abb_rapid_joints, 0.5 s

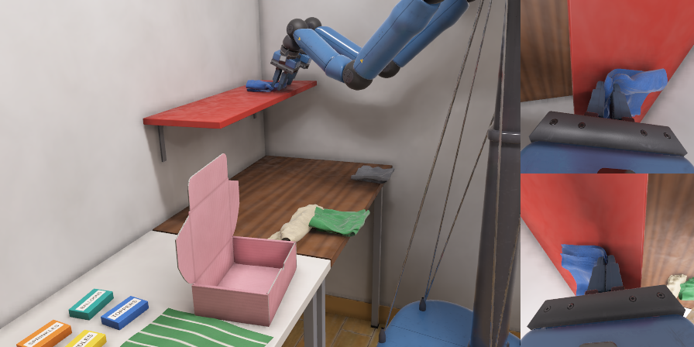R joints -10 39 84 6 -97 -88, 706 -86 387, 40 18 -90, -89 -13 -43, 6. L joints -20 39 84 -6 -97 -66, 690 22 385, 43 -5 -90, 90 13 42, 15. Torso joints 841. Base. Camera -285 1624 642, 53 -79 -31, -84 -54 -5
T_ROB_R: MoveAbsJ [-9.6,39.0,83.9,6.1,-97.4,-88.0], vmax, fine, tool0;
T_ROB_R: g_MoveTo 5.6;
T_ROB_L: MoveAbsJ [-19.6,39.0,83.7,-5.7,-97.4,-65.7], vmax, fine, tool0;
T_ROB_L: g_MoveTo 15.2;
Set_torso [841.0];
Set_base [0.0,0.0,0.0];

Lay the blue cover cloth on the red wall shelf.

T_ROB_R: MoveAbsJ [-9.6,39.4,85.7,6.3,-100.0,-87.6], vmax, fine, tool0;
T_ROB_R: g_MoveTo 49.7;
T_ROB_L: MoveAbsJ [-19.8,39.4,85.5,-5.9,-99.6,-65.8], vmax, fine, tool0;
T_ROB_L: g_MoveTo 49.4;
Set_base [-0.1,-0.2,0.0];
